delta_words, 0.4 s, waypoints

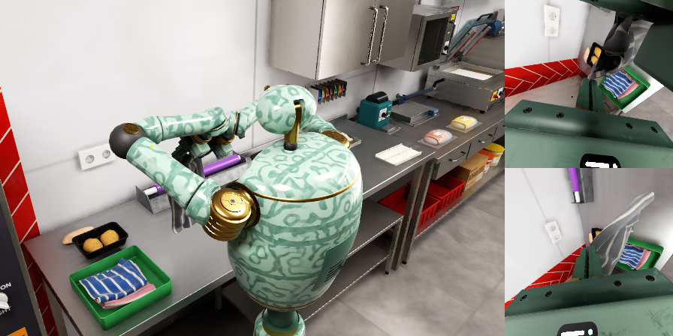R -161 673 1321, -61 71 35, 55 70 -46, 4. L -233 636 1237, -63 71 31, 55 69 -46, 2. Base. Camera 1105, 1 48 88, 100 -3 0

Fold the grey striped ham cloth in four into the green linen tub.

R right 1 down 2 tipright 1 open 1 L near 1 tipaway 0 close 1 B491515618
